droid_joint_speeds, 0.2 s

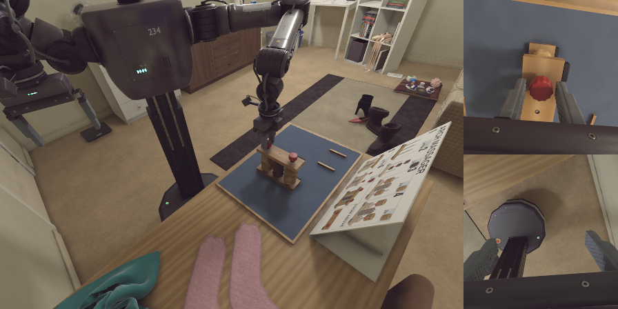R joints -12 133 37 127 -75 44 152, 368 -249 397, 0 0 -100, 0 -100 0, 110. L joints 97 64 -110 116 -77 -3 163, 404 278 156, 0 0 -100, -37 93 0, 36. Torso joints 774. Base. Camera 901 -57 662, -68 26 -68, 43 90 -9

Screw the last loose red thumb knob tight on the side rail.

[0.00, 0.00, 0.00, 0.00, 0.00, 0.00, 0.00, 0.00, 0.00, 0.02, 0.00, 0.02, 0.01, -0.02, 0.01, 1.00, 0.000, 0.000, 0.000, 0.00]
